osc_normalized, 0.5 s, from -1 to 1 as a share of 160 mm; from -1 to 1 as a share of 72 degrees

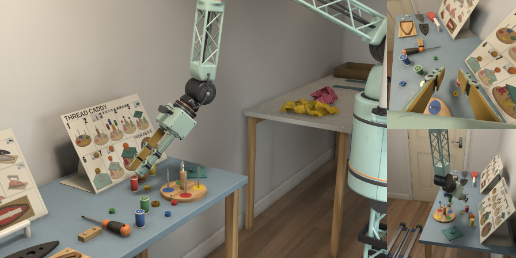R 665 628 105, 31 63 -71, 89 -46 -1, 47. Base. Camera -423 1753 713, 58 -76 -29, -80 -60 -1

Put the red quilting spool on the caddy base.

[0.111, -0.065, 0.000, 0.000, 0.000, 0.000, 0.47, 0.000, 0.000, 0.000]
